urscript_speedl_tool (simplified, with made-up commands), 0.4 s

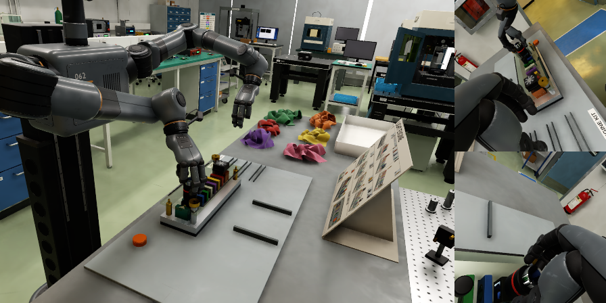R -67 424 734, -1 100 0, 53 0 -85, 47, tips 17 15 124, 26 78 124, 6 77 124, -13 40 63. L 72 356 1093, 0 100 0, 28 0 96, 38, tips 17 -19 123, 26 -74 124, 6 -74 125, -13 -40 67. Base. Camera 545, 3 40 92, 100 -7 0

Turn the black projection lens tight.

right: speedl(in_tool([0.001, 0.000, -0.001, 0.00, 0.01, -1.88]), a=5)
right: rq_move(133)
right: set_thumb([0.000, 0.000, 0.000])
right: set_index([0.000, 0.000, 0.000])
right: set_middle([0.000, 0.000, 0.000])
right: set_ring([0.000, 0.000, 0.002])
left: speedl(in_tool([0.000, 0.000, 0.000, 0.00, 0.00, 0.00]), a=5)
left: rq_move(155)
left: set_thumb([0.000, 0.000, 0.000])
left: set_index([0.000, 0.000, 0.000])
left: set_middle([0.000, 0.000, 0.000])
left: set_ring([0.000, 0.000, 0.000])
set_base([0.000, 0.000, 0.000])
